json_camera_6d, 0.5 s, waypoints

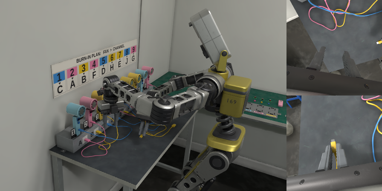R -6 202 1446, -27 94 -23, -93 -19 31, 11. L -154 135 1277, -7 92 39, 87 -14 47, 42. Base. Camera 808, 6 -92 -39
{"right": {"position": [-0.006, 0.202, 1.446], "rotation": [-0.249, -0.296, -0.922, -0.931, -0.190, 0.313], "gripper": 0.011}, "left": {"position": [-0.154, 0.135, 1.277], "rotation": [-0.480, -0.373, 0.794, 0.875, -0.136, 0.465], "gripper": 0.042}, "base": [0.000, 0.000, 0.000]}

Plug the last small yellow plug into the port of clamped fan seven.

{"right": {"position": [0.005, 0.109, 1.551], "rotation": [-0.580, -0.402, -0.709, -0.625, -0.338, 0.703], "gripper": 0.000}, "left": {"position": [-0.153, 0.135, 1.277], "rotation": [-0.480, -0.373, 0.794, 0.875, -0.135, 0.466], "gripper": 0.042}, "base": [0.000, 0.000, 0.000]}
